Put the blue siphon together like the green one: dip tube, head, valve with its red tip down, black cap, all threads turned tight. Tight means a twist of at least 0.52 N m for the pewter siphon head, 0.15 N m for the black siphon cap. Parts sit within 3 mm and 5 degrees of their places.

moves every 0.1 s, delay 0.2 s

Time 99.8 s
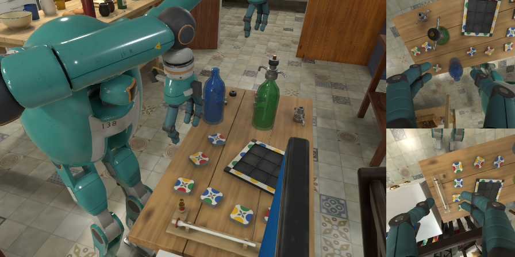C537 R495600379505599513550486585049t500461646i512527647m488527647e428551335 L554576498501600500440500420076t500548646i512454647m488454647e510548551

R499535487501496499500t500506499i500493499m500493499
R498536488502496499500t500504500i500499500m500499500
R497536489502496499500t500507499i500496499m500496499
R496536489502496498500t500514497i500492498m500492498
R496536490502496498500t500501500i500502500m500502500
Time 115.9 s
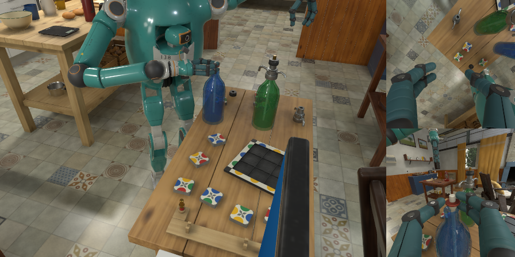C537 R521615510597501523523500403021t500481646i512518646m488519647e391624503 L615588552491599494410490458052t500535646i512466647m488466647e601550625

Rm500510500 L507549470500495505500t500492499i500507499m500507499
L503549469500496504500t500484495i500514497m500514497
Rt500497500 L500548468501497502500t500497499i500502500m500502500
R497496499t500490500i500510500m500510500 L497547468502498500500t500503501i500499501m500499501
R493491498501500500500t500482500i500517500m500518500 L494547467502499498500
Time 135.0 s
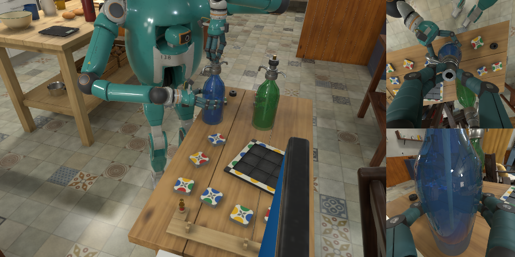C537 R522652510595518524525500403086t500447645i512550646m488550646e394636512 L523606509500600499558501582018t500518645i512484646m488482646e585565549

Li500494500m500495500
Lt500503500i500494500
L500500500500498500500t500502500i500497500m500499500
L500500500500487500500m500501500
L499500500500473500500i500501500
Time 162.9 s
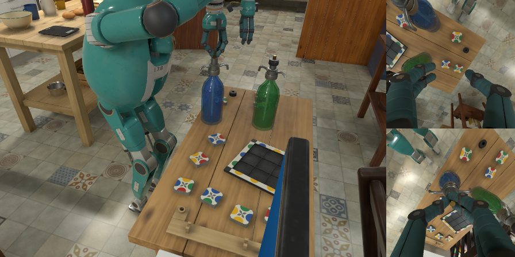C537 R520602508504600502594496534000t500490645i512504646m488510647e478555445 L554597539500600500491500600056t500537645i512464646m488464646e554558611

Rt500497500i500503500m500503500 L500529496500458500500t500493499i500505499m500505499e501505501
Rt500496499i500505500m500504499 L500534497500452500500t500498500i500502500m500502500e501507501
Rt500501500i500501500m500500499 L500537500501449500500t500493499i500506499m500505499e502511503
R500495500t500493500i500513501m500508500 L499535506500448499500t500501501i500500501m500500501
R500490499501501500500t500485500i500520501m500515500 L498537511500448500500
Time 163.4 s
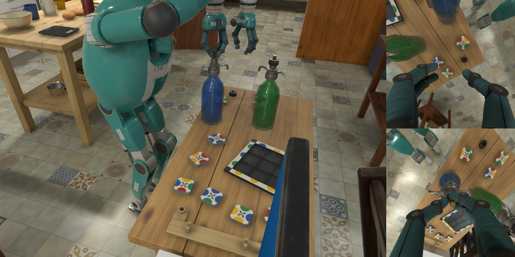C537 R520602508504600502594496535005t500487645i512505645m488512647e478555445 L554610538500600500434500575044t500531645i512469646m488469646e555561612

R499481495504503500500t500477500i500523501m500522500 L498534514500448499500
R497478488509504500500t500473500i500526501m500526500 L497535515500448499500i500499500
R495483477513505499500t500472500i500529500m500527500e472504472 L497535517500448500500
R492493469516506499500t500475500i500531500m500528500e463511465 L497535518500448500500
R491504468516507500500t500477500i500527499m500524499 L497534519500448500500
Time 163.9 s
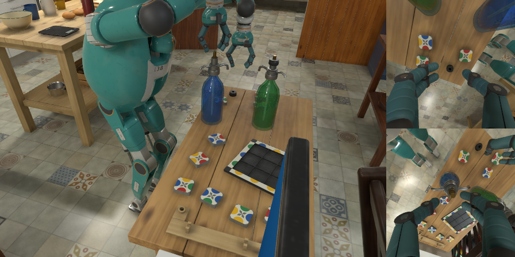C537 R520595505505600509595493531049t500466646i512529647m488533647e475553442 L554630544501600500401501487045t500531646i512469647m488469647e555568618

R491512470515507500500t500484500i500518499m500516499 L497534519500448500500e496510516
R491516471514506501500 L498534521500448500500
R492519472514506501500 L497534521500448500500
R493521474514506501500 L497533520500450500500
R493522475514506501500m500501500 L497530518500454500500
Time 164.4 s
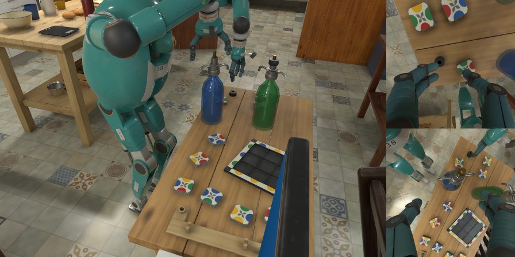C537 R515598490508593536598485515114t500434646i512565647m488564647e453563425 L552649555500600500457500410045t500531646i512469647m488469647e553575628

R494524476514506501500 L498523514500465500500
R495526477515506501500 L499515509500479500500
R496528479516505501500 L500507504500491500500
R498530481516504501500e479518496
R501532486516504501500
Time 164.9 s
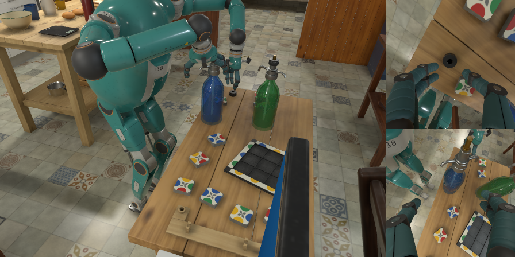C537 R511610477513580559599484500116t500433646i512566647m488566647e434574417 L551664563500600499528499404045t500531646i512469647m488469647e550581635

R503533491517503501500 L500499500501500500500
R505534498518502501500
R507533503518502501500 L500500500500500500500
R508531510517501502500
R508529515517501502500
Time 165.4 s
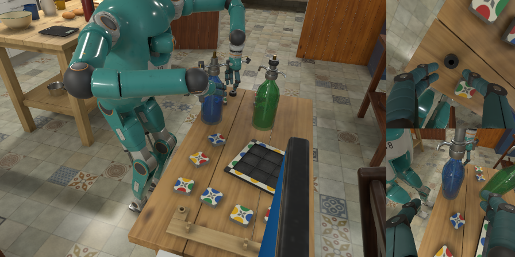C537 R511627471516557581599488489116t500433646i512566647m488566647e428589417 L551664564500600500530500405045t500531646i512469647m488469647e550582635

R508527519517501502500
R507525521516501502500e508542516
R506523522515501503500e506546520
R504520521513501503500e503543522
R503514516508501502500e501529516
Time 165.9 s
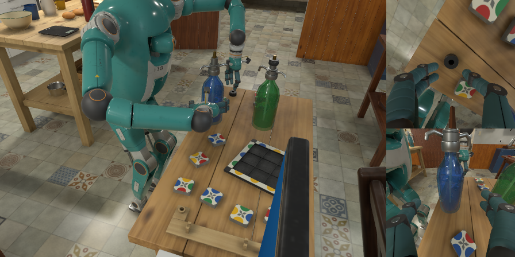C537 R516642480517528595599495484116t500433646i512566647m488566647e433611423 L551664564500600500530500405045t500531646i512469647m488469647e550581635

R501507509e500514509
hold
R500500501
R500500500500500500500
R500500500
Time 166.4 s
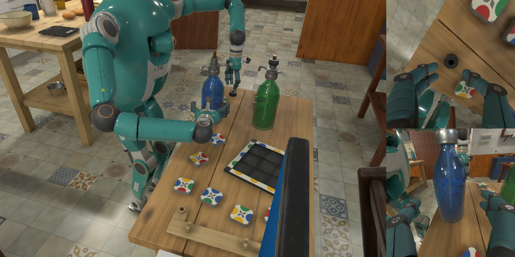C537 R517648487517516597598500482116t500433646i512566647m488566647e434624430 L551664564500600500530500405045t500531646i512469647m488469647e550581635

L500501500
L502506500
L505511500
L505517500
L504520500t500499500i500501500m500501500
L503517500t500495499i500504499m500504499e502506496
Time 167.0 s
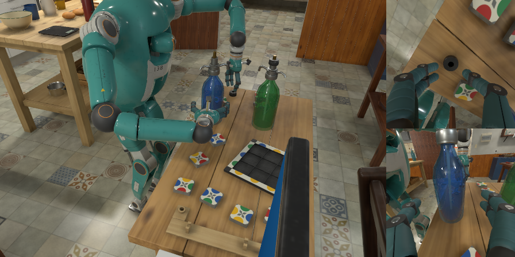C537 R517648487517516597598500482116t500433646i512566647m488566647e434624430 L552667564500600500530500405045t500531646i512469647m488469647e550583634

L501511500t500498500i500503500m500503500
L500505499t500494499i500504499m500505499
Lt500501500i500501500m500501500
Lt500501500
Lt500496500i500503500m500504500
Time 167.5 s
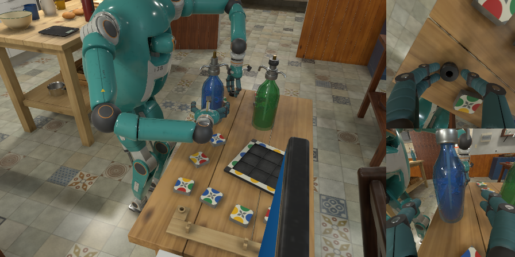C537 R517648487517516597598500482116t500433646i512566647m488566647e434624430 L554674564500600500530500405039t500528645i512472646m488472647e551586633

Lt500495500i500504500
Li500504500m500505500
Lt500495500i500504500m500504500
Lt500501500i500504500m500499500
Lt500499500i500499500m500501500
Lt500490497i500506498m500508498
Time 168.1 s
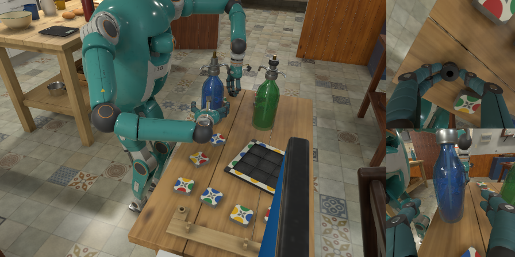C537 R517648487517516597598500482116t500433646i512566647m488566647e434624430 L554674564500600500530500405030t500523646i512476646m488477647e551586633

Lt500480492i500513495m500515495
Li500514495m500515495
Lt500482493i500515496m500516495
Lt500482493
Li500515496
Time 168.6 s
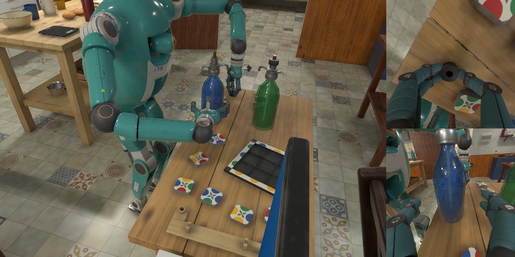C537 R517648487517516597598500482116t500433646i512566647m488566647e434624430 L554674564500600500530500405026t500521645i512477646m488478646e551586633

Lt500481492i500516495m500517494
R501500501 Lt500480492
R501501505 L501494500500499500500i500517495m500518494
R501502510 L503485498500496500500t500479492
R501503517 L507472494499488499500t500479491i500517494
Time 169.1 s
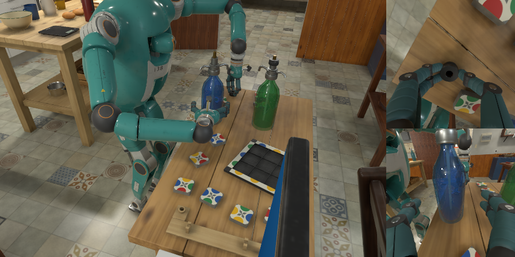C537 R517648487517516597598500482116t500433646i512566647m488566647e434624430 L554674564500600500530500405026t500521645i512478646m488478646e551586633

R502503523t500504500i500496500m500496500 L511461489499481499500t500478491i500518494m500519494
R502504525t500505500i500495500m500495500 L513453485499474499500m500519493
R503504525m500495500 L513449480499470500500
R504504524t500503500i500497500m500496500 L509448476499469500500t500477490i500519493m500520493e505479484
R504504522i500495500m500495500 L504450473499470500500t500475489m500521492e506479479
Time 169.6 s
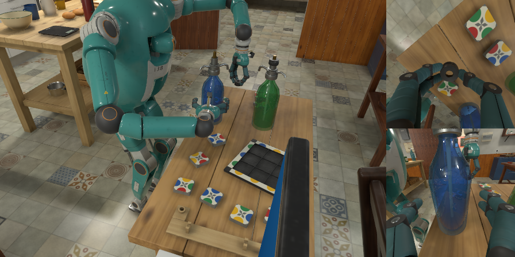C537 R519650498517516597598500482108t500437646i512562647m488562647e436627432 L559654558502600498560497420026t500521645i512478646m488479646e551579632

R502503516t500502500m500495500 L500451471499470500500
R501502510t500502499i500495500m500495500 L495453470499471501500i500520493
R501500505t500503499i500495500m500495500 L491452468499471501500
Rt500503500i500495500m500495500 L487455467500472501500
Rt500504500i500495500m500495500 L483457466500472501500
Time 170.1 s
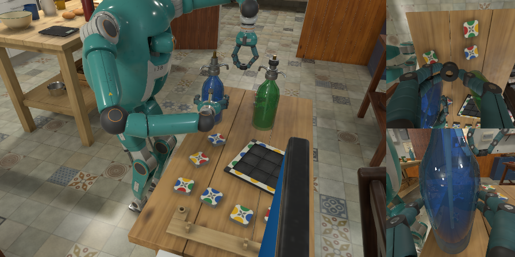C537 R520651507517516597598500482099t500440646i512556647m488555647e438630435 L558626542502600496594497465026t500521645i512478646m488479646e554569621

Rt500504500i500499500m500499500 L479460465500472501500
R499500501t500504500i500501500 L476462465500473501500e497476461
Rt500504500i500501500 L472465464500474501500e494475461
Rt500504500 L468470464501474501500e491477459
R500500500t500504500 L466474464501473501500
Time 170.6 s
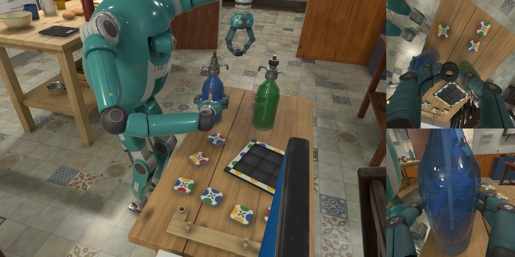C537 R520652508517516597598500482092t500446645i512554646m488554646e438630436 L547603523501600497598499517026t500521645i512478646m488479646e554557601

Ri500495501m500495501 L465483465501475501500
Rt500515500i500486501m500486501 L466492469501478501500
Rt500526498i500478500m500478500 L475500479501484501500
Rt500529497i500476499m500476499 L486504490500491500500
Rt500529497m500476499 L495504497500496500500
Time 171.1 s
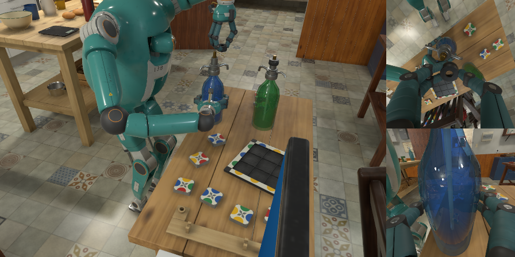C537 R520652508518516597598500482087t500448645i512553647m488552647e438631436 L527593505500600500581500559025t500521645i512478646m488479646e547546578

Ri500476499
hold
hold
L497500505
L495501509
L494504511
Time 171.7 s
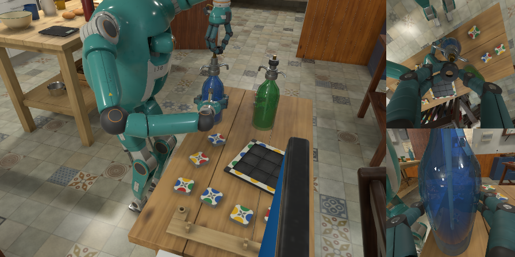C537 R520652508518516597598500482086t500449645i512553647m488552647e438631436 L525595504500600500578500563025t500521645i512478646m488479646e546546575

L494508510
L497512506
L499514501
L500513499
L500511499
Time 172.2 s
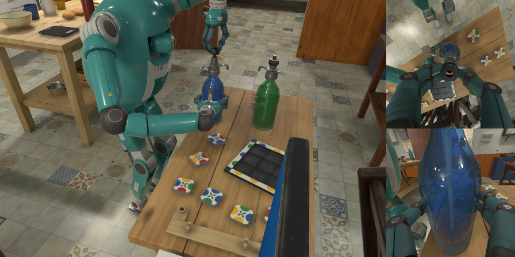C537 R520652508518516597598500482086t500449645i512553647m488552647e438631436 L523598508500600500578500563025t500521645i512478646m488479646e548547578

L500509500
L500507500
hold
L500503500500500500500
hold
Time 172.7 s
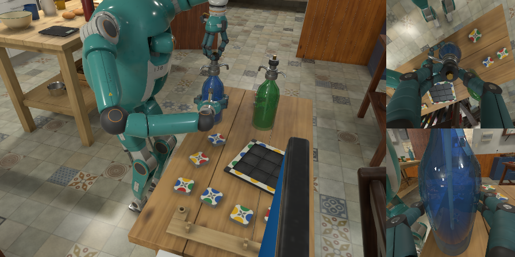C537 R520652508518516597598500482086t500449645i512553647m488552647e438630436 L523603508500600500578500563025t500521645i512478646m488479646e549549578

hold
L500503499500515500500
L500503499500531500500
L500503499500544500500
L499503498500554500500
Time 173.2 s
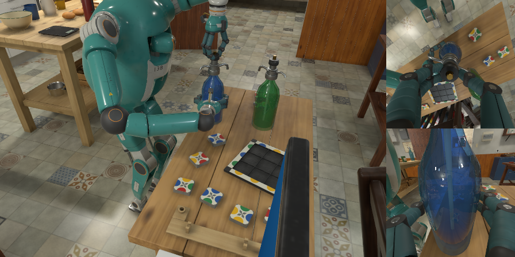C537 R520651508517516597598500482086t500449645i512553647m488552647e438631436 L523603508500600499583501556025t500521645i512478646m488479646e549550579

L499503498501558500500
L499503499501558500500
L499503499500558500500
L498503499500559500500
L498502500500559500500
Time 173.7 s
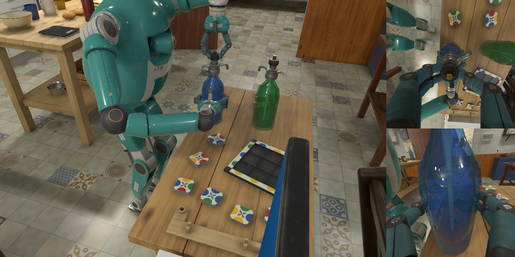C537 R520652508517516597598500482086t500449645i512553647m488552647e438631436 L523603508500600500593500464025t500521645i512478646m488479646e550556577

L498502500500558500500e501507499
L498502501500559500500
L498502502500559500500e500497502
L499503502500559500500
L499502502500559500500
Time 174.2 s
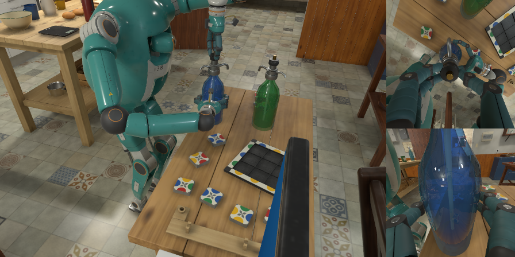C537 R520651508518516597598500482086t500449645i512553647m488552647e438630436 L522603508500600499510499401025t500521645i512478646m488479646e551560575

L500502502501558500500e500498502
L500503502501558500500e500494503
L500502502500559501500
L501502503500559501500e502505502
L501502502500558500500e500497503
